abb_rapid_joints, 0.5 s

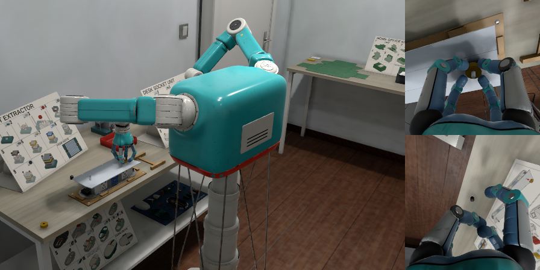R joints 110 56 -123 121 97 -48 95, 377 -222 146, 0 0 -100, 94 -34 0, 0, tips 0 18 98, 33 0 123, 0 19 87, -33 0 123. L joints 75 50 -88 111 -101 71 23, 395 175 81, -1 -1 -100, 58 -82 0, 28, tips 0 20 122, 17 0 121, 0 -21 122, -22 0 123. Torso joints 490. Base. Camera -849 1152 912, 59 -70 -41, -75 -66 4
T_ROB_R: MoveAbsJ [109.6,56.1,-123.3,121.3,96.9,-48.0,94.8], vmax, fine, tool0;
T_ROB_R: g_MoveTo 0.0;
T_ROB_R: Set_thumb [0.0,17.6,98.4];
T_ROB_R: Set_index [33.4,0.0,123.2];
T_ROB_R: Set_middle [0.0,19.3,87.2];
T_ROB_R: Set_ring [-33.2,0.0,123.0];
T_ROB_L: MoveAbsJ [74.9,49.7,-88.3,110.7,-100.6,71.1,22.8], vmax, fine, tool0;
T_ROB_L: g_MoveTo 27.7;
T_ROB_L: Set_thumb [0.0,20.2,122.1];
T_ROB_L: Set_index [17.0,0.0,121.4];
T_ROB_L: Set_middle [0.0,-20.9,122.2];
T_ROB_L: Set_ring [-21.9,0.0,122.7];
Set_torso [490.2];
Set_base [0.0,0.0,0.0];

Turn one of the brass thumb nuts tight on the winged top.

T_ROB_R: MoveAbsJ [109.6,56.1,-123.4,121.3,96.8,-47.9,94.9], vmax, fine, tool0;
T_ROB_R: Set_thumb [0.0,22.0,89.9];
T_ROB_R: Set_index [33.8,0.0,123.4];
T_ROB_R: Set_middle [0.0,19.6,90.9];
T_ROB_R: Set_ring [-33.7,0.0,122.9];
T_ROB_L: MoveAbsJ [71.1,49.7,-83.8,111.0,-102.5,74.2,89.7], vmax, fine, tool0;
T_ROB_L: g_MoveTo 27.4;
T_ROB_L: Set_thumb [0.0,19.2,121.1];
T_ROB_L: Set_index [13.1,0.0,120.0];
T_ROB_L: Set_middle [0.0,-20.6,122.6];
T_ROB_L: Set_ring [-21.7,0.0,122.8];
